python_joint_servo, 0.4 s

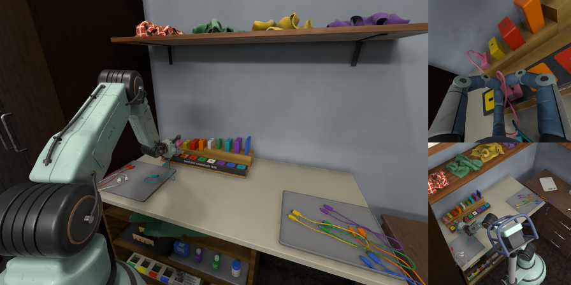R joints -21 52 96 21 -39 150, 703 222 77, 90 11 -42, -36 -35 -87, 9, tips 0 -6 131, 16 8 133, -12 5 131. Torso joints 309. Base. Camera -144 -360 551, 85 35 -40, 38 -93 0
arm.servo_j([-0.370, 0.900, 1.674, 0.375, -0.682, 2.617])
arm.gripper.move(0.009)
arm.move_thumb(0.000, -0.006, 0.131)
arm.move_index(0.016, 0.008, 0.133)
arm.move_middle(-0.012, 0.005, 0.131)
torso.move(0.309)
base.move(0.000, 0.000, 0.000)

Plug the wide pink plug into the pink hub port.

arm.servo_j([-0.371, 0.898, 1.676, 0.377, -0.682, 2.618])
arm.gripper.move(0.000)
arm.move_thumb(0.000, -0.002, 0.127)
arm.move_index(0.005, 0.003, 0.126)
arm.move_middle(-0.005, 0.003, 0.126)
